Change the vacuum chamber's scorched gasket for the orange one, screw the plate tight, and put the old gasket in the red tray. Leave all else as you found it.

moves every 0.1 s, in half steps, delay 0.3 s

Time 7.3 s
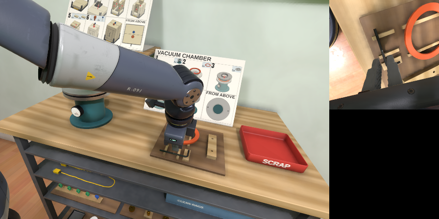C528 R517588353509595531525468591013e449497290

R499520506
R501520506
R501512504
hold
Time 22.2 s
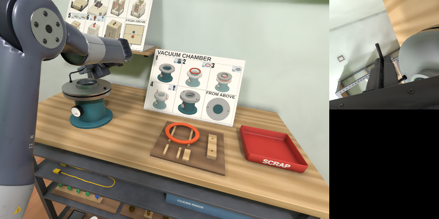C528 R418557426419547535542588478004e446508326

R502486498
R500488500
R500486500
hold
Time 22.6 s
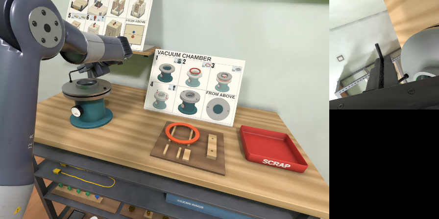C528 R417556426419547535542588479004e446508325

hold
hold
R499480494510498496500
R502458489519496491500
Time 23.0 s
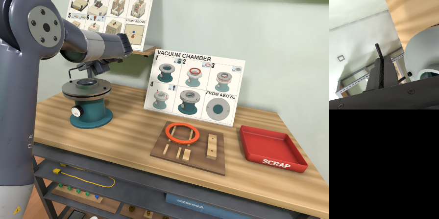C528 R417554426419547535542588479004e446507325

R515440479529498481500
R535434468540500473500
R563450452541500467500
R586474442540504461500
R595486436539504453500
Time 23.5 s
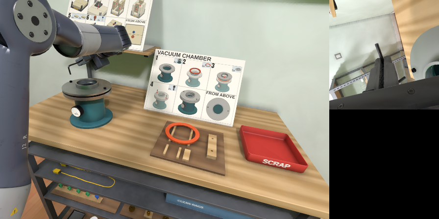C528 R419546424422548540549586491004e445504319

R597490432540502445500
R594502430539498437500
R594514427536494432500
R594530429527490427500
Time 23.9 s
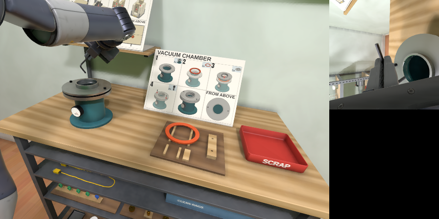C528 R436539412439554558573567515004e442497299

R591544433519488426500
R587556438511484427500
R585566438503482431500
R588568442498482434500
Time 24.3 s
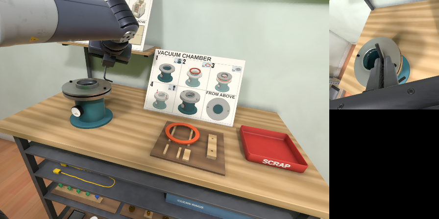C528 R457541396466561572594516531004e435495281

R589568446492484438500
R589566446487484443500
R593566445484482448500
R595564447482482452500
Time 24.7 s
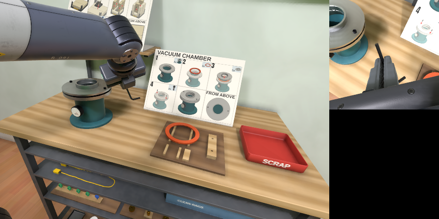C528 R476554382491569572584466543004e431495275

R593562449479484457500
R589566450476484461500
R581576451473480468500
R561584460474478476500
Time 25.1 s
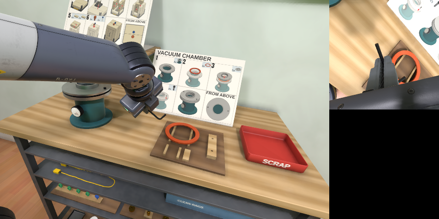C528 R496569370511576564558443558004e432495277

R538584472475478484500
R519570481479482493500
R508550489486488498500
R501530496
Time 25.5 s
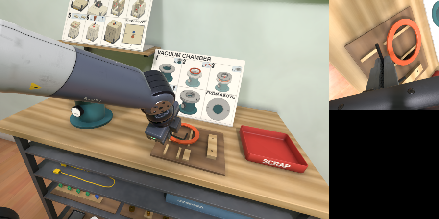C528 R512585360522583552534444575004e440495284

R500516500498498500500
hold
R500500500
hold
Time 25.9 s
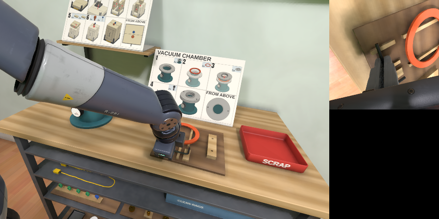C528 R515596357520587544524452584004e447496290

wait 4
R500500502
hold
hold
hold
R500498498500500500514
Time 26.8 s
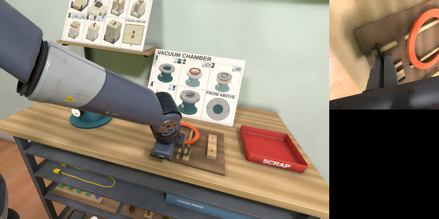C528 R515597357520587544524452584004e448497290

R500496498500500500509
hold
R500496500500502500500
R495484495503510504500
R492468487506522509500
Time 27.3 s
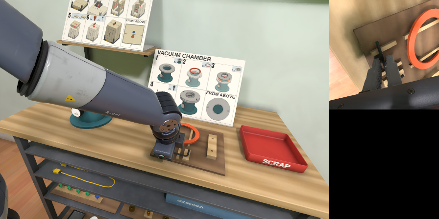C528 R515597357520587544524452584013e448496290

R483452480511540519500
R475440484515556528500
R465438497516568538500
R456442515515572544500
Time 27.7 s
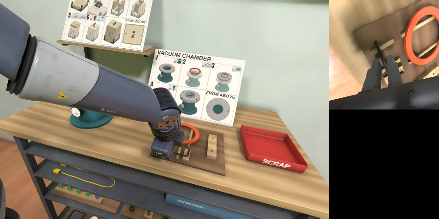C528 R514593356521587544533451581013e445496288

R448450530510574549500
R444458543504572552500
R443466551500572553500
R444470553498574551500
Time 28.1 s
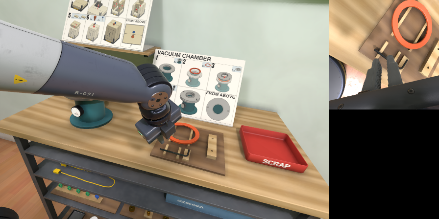C528 R507580356519587545577458548013e435495280

R442470554495576547500
R444470553490578542500
R444470555488580538500
R446472553485580535500
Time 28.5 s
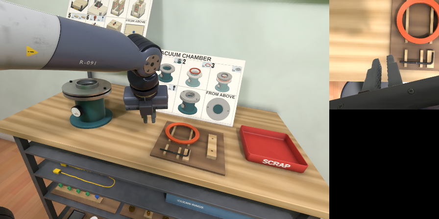C528 R494572366507592539600494496013e436495282

R444470553485582531500
R444470553484584527500
R442468556485586523500
R440470556486586516500
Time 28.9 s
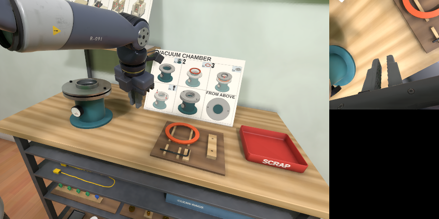C528 R481565378500596529578518440013e440496289

R436472557486586512500
R434476557485586510500
R437496548485578506500
R443516535482568503500
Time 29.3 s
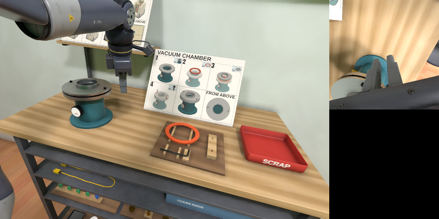C528 R468559391498598518522518404013e442497300

R457524523484548501500
R471522511490528500500
R484514502496514501500
hold
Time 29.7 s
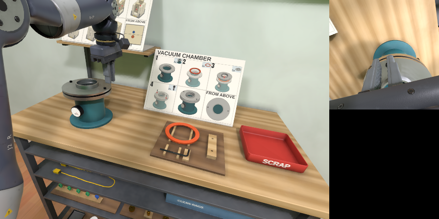C528 R454558402500600505464505407013e441502315

hold
R502498500500500500500
hold
hold
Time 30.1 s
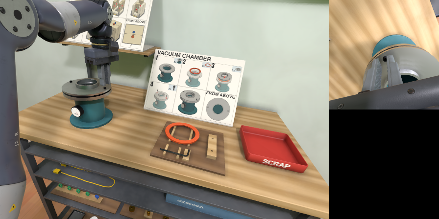C528 R450561403500600500451500413013e440504319

hold
hold
R501498496
hold
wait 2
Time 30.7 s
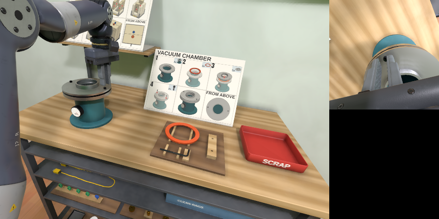C528 R450561403500600500451500413013e440504319

R498508498500500500503
R496516499500498502500
R496518499
R498516500
hold
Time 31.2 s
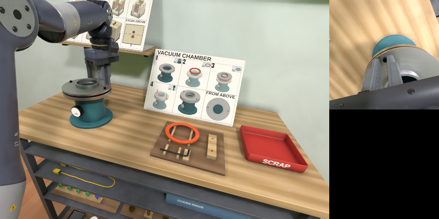C528 R450562403500600500451500413016e440504319

R500502498
hold
hold
R500500498500490500484
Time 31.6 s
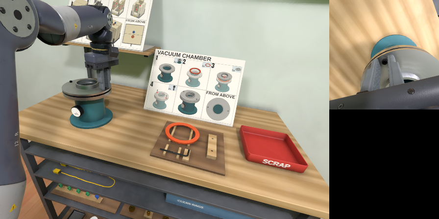C528 R449565403500600500452500412016e440504319

R500500498500474500500
R500500500500440500500
R502498500500408500500
R502498500500394502500
R502498500498390502500
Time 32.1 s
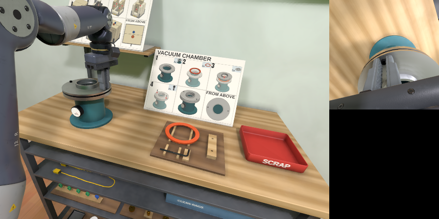C528 R449565403500600500461500408009e440504319

R500498500498390502500
R500498500500390502500
R500498500500390502500
R500498500500390502500
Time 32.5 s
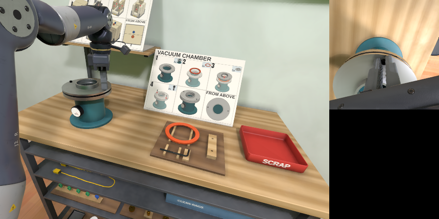C528 R449565403500600499535500406009e440504319

R500498500502390502500
R500498500502388502500
R500498500500390502500
R500498500500390502500
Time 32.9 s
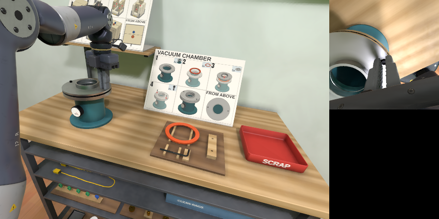C528 R449565403500600499593500463009e440504319

R500498500500390502500
R500498500500390502500
R500498500500390502500
R500498500500390502500
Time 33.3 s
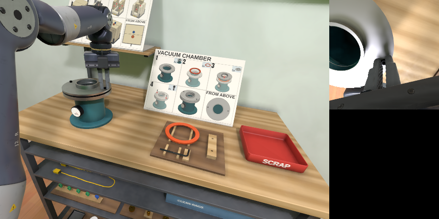C528 R449565403500600499589500545009e440504319

R500498500500390502500
R500498500500390502500
R500498500500390502500
R500498500500390502500
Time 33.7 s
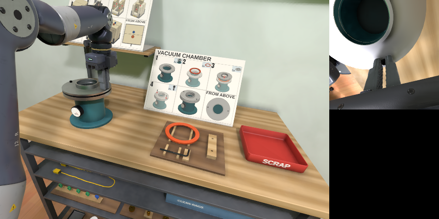C528 R449565403500600499526501597009e440504319

R500498498500390502500
R500498498500398502500
R500498498500436500500
hold
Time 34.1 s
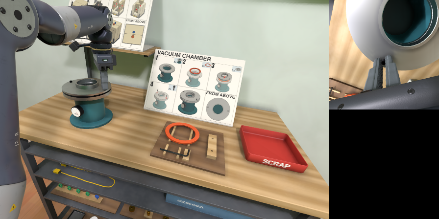C528 R449565403500600499445500583008e440504319

hold
R500498498500500502500
hold
R500498498500500500500
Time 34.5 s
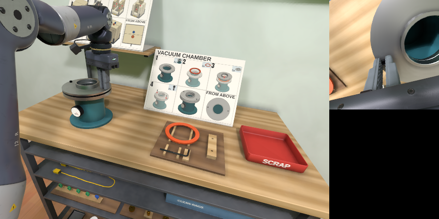C528 R449565403500600500412500547009e440504319

hold
R500498498500502500515
R500498498500510500505
R500498500500524500500
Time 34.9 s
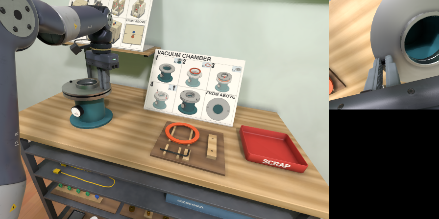C528 R449565403500600500412500547009e440504319

R502498500500560500500
R502500498500594498500
R502500498500608498500
R500498498502612498500
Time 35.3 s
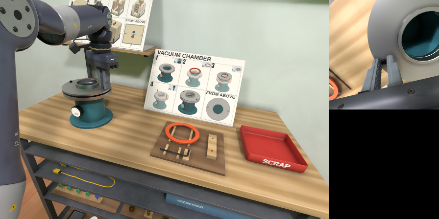C528 R449565403500600500420500560014e440504319

R500498498502614498500
R500498498500614500500
R502500500500612500500
R502500500500612498500
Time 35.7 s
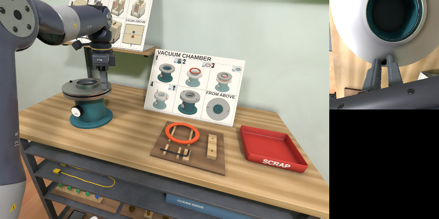C528 R449565403500600500490500600014e440504319

R500500498500612498500
R500498498500612500500
R502498498502612500500
R502498498502612498500
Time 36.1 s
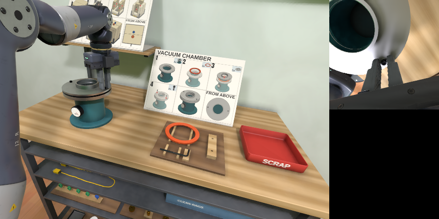C528 R449565403500600499569500572014e440504319

R500498498500612498500
R500500500500614500500
R500500500500614500500
R502500498500612498500
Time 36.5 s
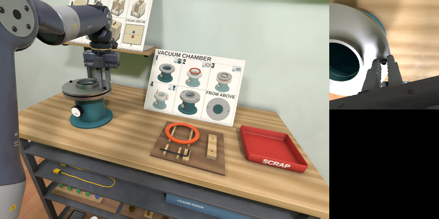C528 R449565403500600500600500495014e440504319

R500498498500612498500
R500498498502612498500
R502498498502612498500
R502498498500614500500
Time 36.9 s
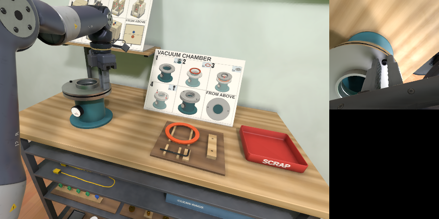C528 R449565403500600499561499421014e440504319

R500500498500612500500
R500500498502612498500
R500498498502612498500
R502498500500604500500
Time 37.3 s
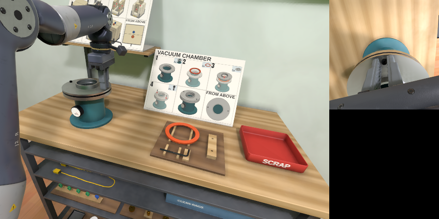C528 R449565403500600499479499402014e440504319

R502500500500564500500
R500500498500522500500
R500498498500504500500
hold
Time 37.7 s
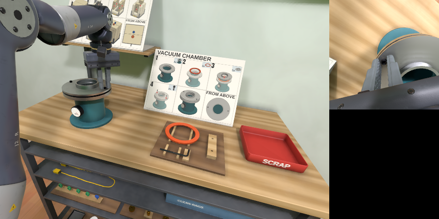C528 R449565403499600499416499446014e440504319

hold
R500498498500490500486
R500498498500474500500
R500498498500438500500
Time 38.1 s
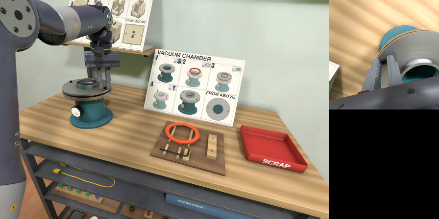C528 R449565403499600499414499449014e440504319

R500498498500406502500
R500498498500390502500
R502498498500386502500
R502498498500388502500
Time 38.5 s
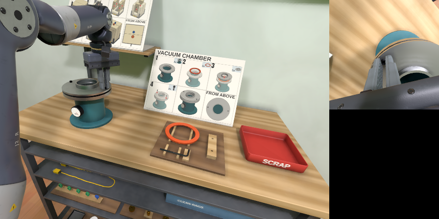C528 R449565403500600499436499423009e440504319

R502498498500388502500
R500498498500388502500
R500498498498390502500
R500498500498388500500
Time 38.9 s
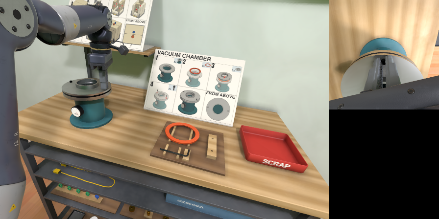C528 R449565403500600500516500401008e440504319

R500498500500388502500
R500498500500386502500
R500498500500386502500
R500498500500388502500
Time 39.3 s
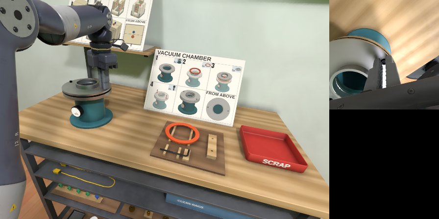C528 R449565403500600499585500448008e440504319

R500498500500388502500
R500498500500388502500
R500498500500390502500
R500498500500388502500
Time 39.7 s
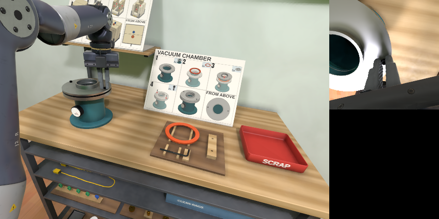C528 R449565403500600499595500531008e440504319

R500498498500386502500
R500498498500388502500
R500498498500388502500
R500498498500388502500
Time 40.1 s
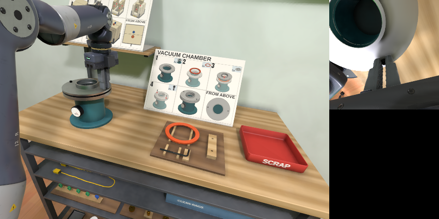C528 R449565403500600499538501592008e440504319

R500498498498386502500
R500498498498388502500
R500498498500396502500
R500498498500434502500
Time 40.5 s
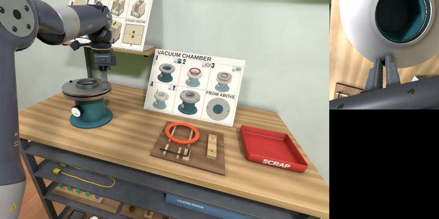C528 R449565403500600500455500589008e440504319

hold
hold
R500498498500500500500
R500498498500500500514
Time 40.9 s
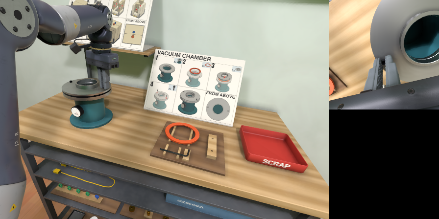C528 R449565403500600500412500548008e440504319

R500498498500510500505
R500498498500526500500
R500500498500560500500
R502500498500594500500
